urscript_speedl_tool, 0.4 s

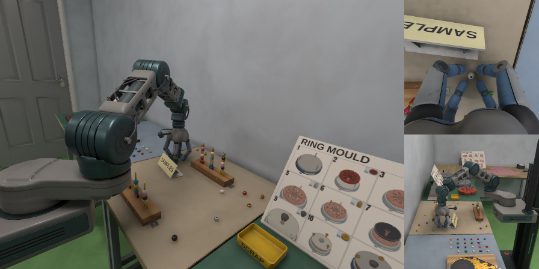R -96 420 896, 0 100 0, 8 0 100, 37, tips 0 -28 158, 28 0 157, 0 28 158, -28 0 158. Base. Camera 442, 2 31 95, 100 -7 0

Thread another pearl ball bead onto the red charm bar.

speedl(in_tool([0.001, 0.001, 0.007, 0.00, -0.01, -0.01]), a=5)
rq_move(195)
set_thumb([0.000, 0.000, 0.000])
set_index([0.000, 0.000, 0.000])
set_middle([0.000, 0.000, 0.000])
set_ring([0.000, 0.000, 0.000])
set_base([0.000, 0.000, 0.000])
